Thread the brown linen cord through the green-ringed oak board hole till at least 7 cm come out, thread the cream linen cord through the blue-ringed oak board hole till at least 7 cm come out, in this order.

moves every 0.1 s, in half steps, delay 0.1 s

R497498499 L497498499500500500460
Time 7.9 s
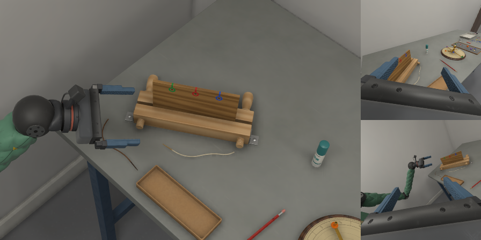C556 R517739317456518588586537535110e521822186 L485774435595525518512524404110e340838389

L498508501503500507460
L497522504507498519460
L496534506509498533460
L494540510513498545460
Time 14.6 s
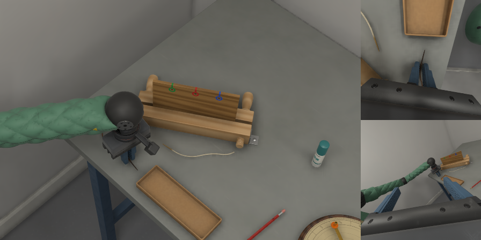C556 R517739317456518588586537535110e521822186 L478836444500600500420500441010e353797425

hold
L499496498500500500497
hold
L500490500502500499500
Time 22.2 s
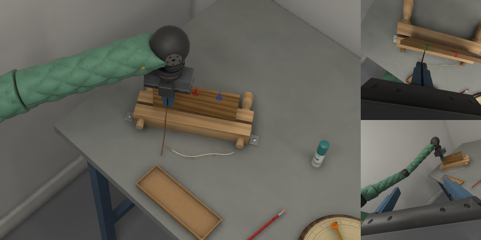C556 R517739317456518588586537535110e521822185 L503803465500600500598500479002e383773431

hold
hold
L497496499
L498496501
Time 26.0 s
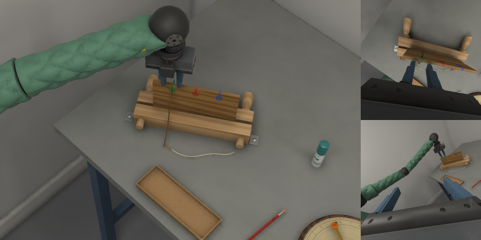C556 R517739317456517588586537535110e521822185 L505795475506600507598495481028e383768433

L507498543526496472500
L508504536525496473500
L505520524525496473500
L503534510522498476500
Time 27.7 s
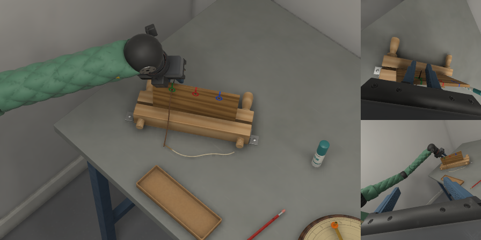C556 R517739317456518588586537535110e521822185 L507805485535587535594471480022e367778433

L498496496500500500497
hold
L499496498500500500497
hold
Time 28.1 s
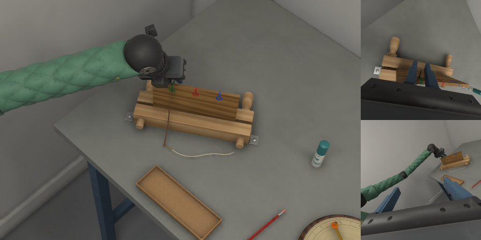C556 R517739317456518588586537535110e521822185 L507804484535587535594471480016e367778433

L499496498500500500497
hold
L497496499500500500497
hold
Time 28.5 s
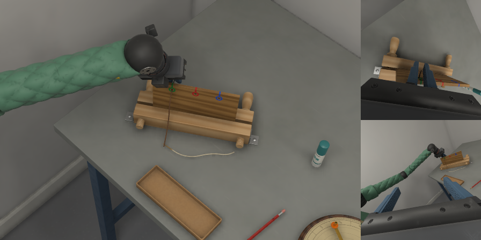C556 R517739317456518588586537535110e521822185 L507804484535587535594471480010e367778433

L499496498500500500497
hold
L499496498500500500497
hold
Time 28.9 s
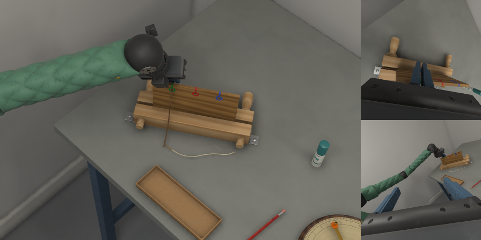C556 R517739317456518588586537535110e521822185 L508804485535587535594471480000e368778433

hold
L498498501
L502498513502500499500
L504498527504500498500
L506500541504500500500
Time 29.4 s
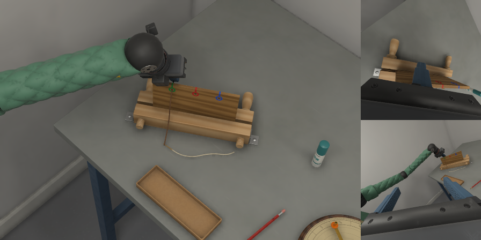C556 R517739317456518588586537535110e521822185 L508805487535587536593471480000e368777433

L508504549506498499500
L509510551508498498500
L508516549508498498500
L506518539506500499500
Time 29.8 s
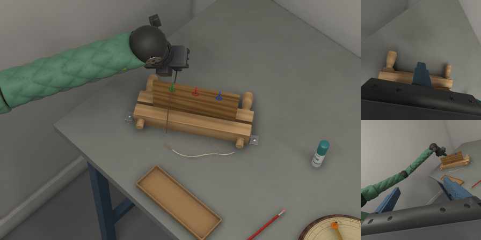C556 R517739317456518588586537535110e521822186 L510807498535585540594471480000e372776432

L504516527504500500500
L502510513
hold
hold
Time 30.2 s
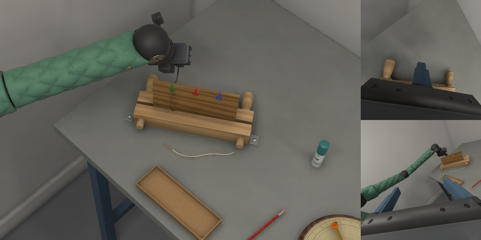C556 R517739317456518588586537535110e521822185 L511811503535584542594472479000e375777431

hold
hold
hold
hold
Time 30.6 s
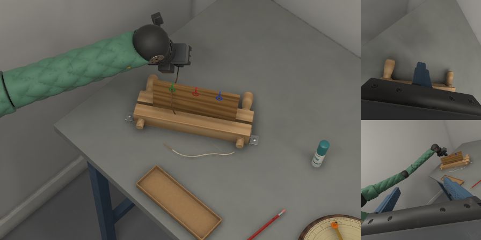C556 R517739317456518588586537535110e521822185 L511810503535584542594472479000e375777432

hold
hold
hold
hold
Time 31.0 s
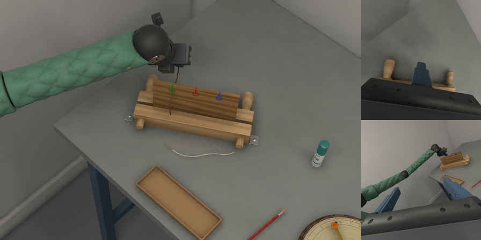C556 R517739317456518588586537535110e521822185 L511811503535584542594472479000e375777432

hold
hold
hold
hold
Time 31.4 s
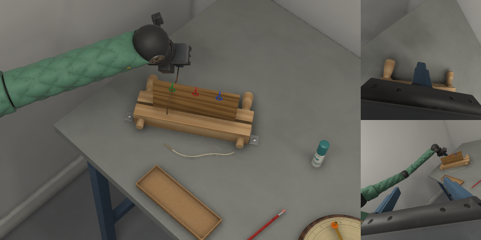C556 R517739317456518588586537535110e521822185 L511811503535584542594472479000e375777432

hold
hold
hold
hold
